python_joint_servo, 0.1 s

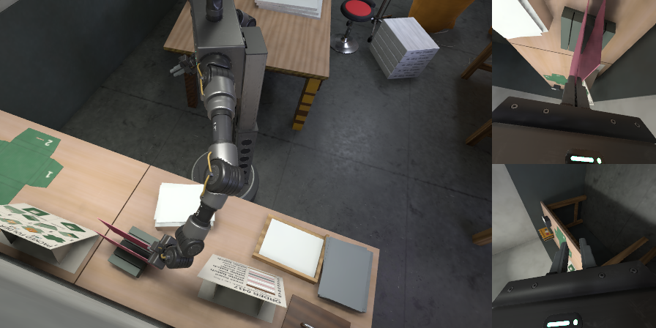R joints -51 30 -24 134 35 -19 -83, 258 -299 207, 87 0 -50, -50 0 -87, 22. L joints 20 88 -69 62 -5 52 61, 378 715 255, 56 -43 -71, 58 81 -3, 1. Torso joints 937. Base. Camera 162 1052 1386, -16 -50 -85, -98 17 8
right.servo_j([-0.882, 0.529, -0.424, 2.336, 0.614, -0.329, -1.442])
right.gripper.move(0.022)
left.servo_j([0.356, 1.536, -1.209, 1.075, -0.083, 0.903, 1.064])
left.gripper.move(0.001)
torso.move(0.937)
base.move(0.000, 0.000, 0.000)

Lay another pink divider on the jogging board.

right.servo_j([-0.881, 0.529, -0.424, 2.336, 0.614, -0.331, -1.442])
left.servo_j([0.332, 1.625, -1.206, 1.223, 0.002, 0.883, 1.156])
left.gripper.move(0.000)
base.move(0.000, 0.000, -0.001)
